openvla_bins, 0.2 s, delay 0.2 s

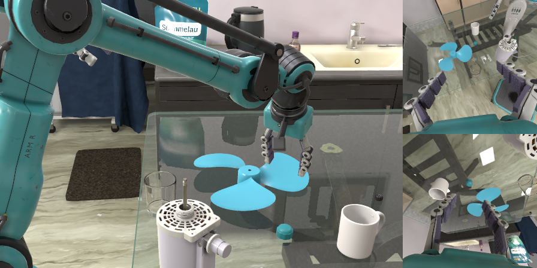R 181 59 1006, 10 67 73, -85 -33 42, 65. L -248 -195 1188, 76 64 14, -14 37 -92, 116. Camera 769, 1 -90 -43

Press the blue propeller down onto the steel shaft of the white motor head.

134 144 154 111 74 89 144 128 128 128 128 128 128 255
